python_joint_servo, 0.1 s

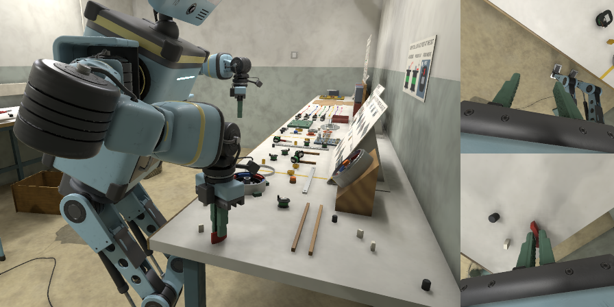R joints 114 73 -113 139 70 -74 19, 317 -296 31, 0 0 -100, 76 -64 0, 8. L joints 110 110 -79 136 -84 93 -146, 265 463 169, -1 0 -100, 12 -99 0, 58. Torso joints 415. Base. Camera 433 -896 385, -15 95 -28, 99 15 0
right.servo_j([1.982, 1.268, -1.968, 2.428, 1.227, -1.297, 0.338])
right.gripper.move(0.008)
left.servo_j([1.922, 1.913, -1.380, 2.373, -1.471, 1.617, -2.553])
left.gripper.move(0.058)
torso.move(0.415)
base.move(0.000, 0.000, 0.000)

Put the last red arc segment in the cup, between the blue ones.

right.servo_j([1.990, 1.273, -1.960, 2.434, 1.240, -1.307, 0.336])
right.gripper.move(0.000)
